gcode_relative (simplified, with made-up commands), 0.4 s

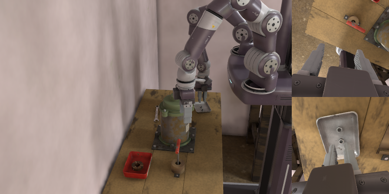R 250 -289 797, 0 1 -100, 98 21 0, 18. L 349 318 1075, -1 0 -100, 20 -98 0, 66. Base. Camera 355 1351 1728, 12 -87 -48, -99 -11 -5

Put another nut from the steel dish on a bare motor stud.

T1 G91 G1 X1.3 Y-0.5 Z-22.6 A-0.4 B0.1 C0.1 S22.3
